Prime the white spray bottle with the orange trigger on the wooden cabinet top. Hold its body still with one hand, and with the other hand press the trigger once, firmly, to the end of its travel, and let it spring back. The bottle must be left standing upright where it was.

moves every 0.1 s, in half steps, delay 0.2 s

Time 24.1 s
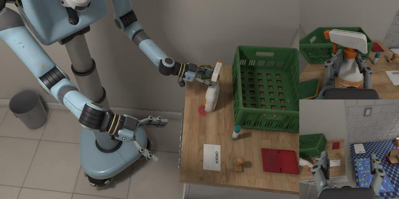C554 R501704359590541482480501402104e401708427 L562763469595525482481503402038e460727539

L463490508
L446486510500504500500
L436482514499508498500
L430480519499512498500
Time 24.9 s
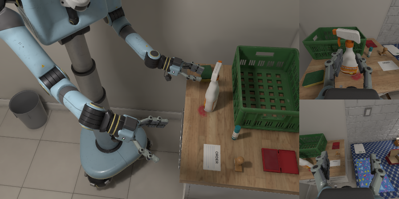C554 R501704359590541482480501402104e401708427 L543758473593525475473503404039e443726549

L491498505500504500540
L500500500500500500529
hold
hold
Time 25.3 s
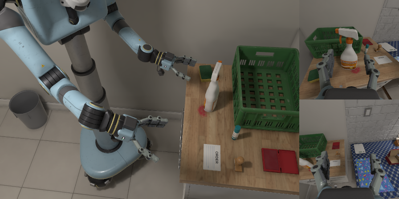C554 R501704359590541482480501402104e401708427 L536756477592525469467502406096e436723556

hold
hold
hold
L502502499
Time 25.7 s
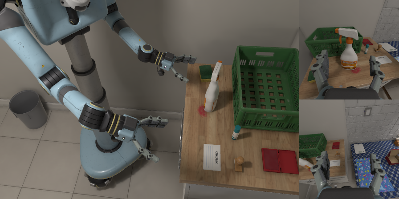C554 R501704359590541482480501402104e401708427 L536756477592525469468502405104e436723556

hold
hold
hold
hold
hold
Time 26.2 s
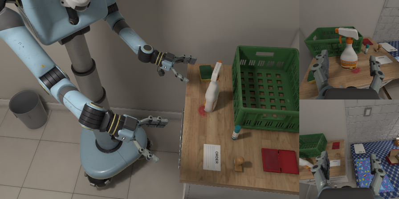C554 R501704359590541482480501402104e401708427 L536756477592525469468502405104e437723556

hold
hold
hold
hold
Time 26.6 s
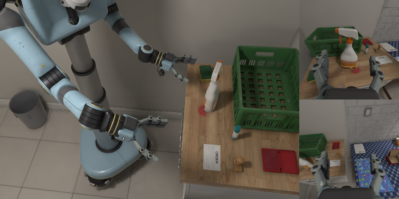C554 R501704359590541482480501402104e401708427 L536756477592525469468502405104e437723556

hold
hold
hold
hold
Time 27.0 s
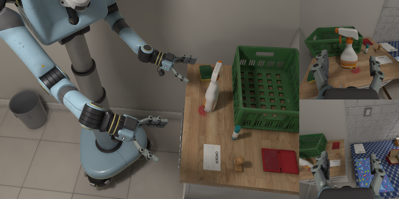C554 R501704359590541482480501402104e401708427 L536756477592525469468502405104e437723556

done
